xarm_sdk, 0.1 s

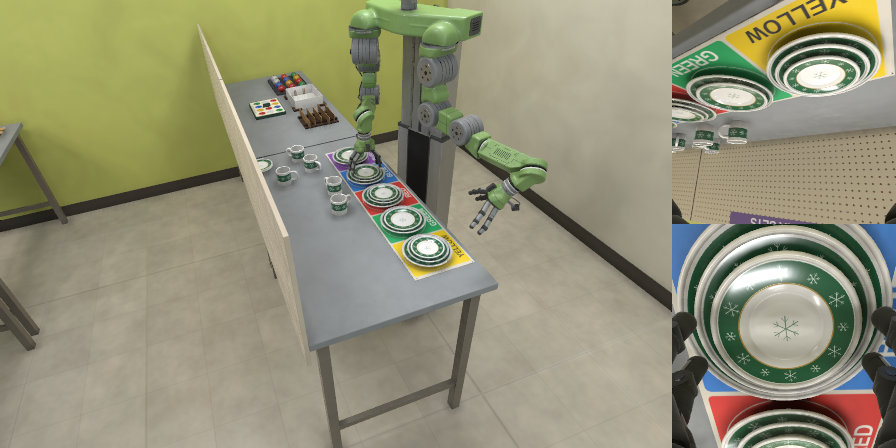R 190 -99 881, 0 0 -100, -94 34 0, 119, tips 18 -68 147, 18 68 147, -18 68 147, -18 -68 147. L 258 541 974, 41 -53 -74, 79 61 0, 126, tips 19 101 127, 18 -102 129, -18 -102 128, -18 102 129. Base. Camera 1368 1232 1919, -47 -64 -61, -77 63 -7
right.set_servo_cartesian([190.2, -99.0, 880.7, -180.0, -0.2, -109.9])
right.set_gripper_position(805)
right.move_thumb(18.0, -67.7, 146.8)
right.move_index(18.4, 67.7, 146.6)
right.move_middle(-18.4, 67.7, 146.8)
right.move_ring(-18.4, -67.7, 146.7)
left.set_servo_cartesian([257.9, 541.3, 973.6, 179.7, 42.1, 127.8])
left.set_gripper_position(850)
left.move_thumb(18.5, 101.2, 127.0)
left.move_index(18.4, -102.1, 128.6)
left.move_middle(-18.4, -102.4, 128.4)
left.move_ring(-18.4, 102.1, 128.7)
base.move(0.0, 0.0, 0.0)

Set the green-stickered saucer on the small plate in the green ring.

right.set_servo_cartesian([200.8, -102.7, 918.6, -180.0, -0.2, -110.9])
right.set_gripper_position(804)
right.move_thumb(18.0, -67.7, 147.3)
right.move_index(18.4, 67.2, 146.3)
right.move_middle(-18.4, 67.6, 146.9)
right.move_ring(-18.4, -66.8, 146.8)
left.set_servo_cartesian([258.1, 541.4, 973.5, 179.7, 42.0, 127.8])
left.move_thumb(18.5, 101.4, 126.8)
left.move_index(18.4, -102.1, 127.9)
left.move_middle(-18.4, -102.2, 127.9)
left.move_ring(-18.4, 102.7, 128.1)
base.move(0.1, 0.1, 0.0)
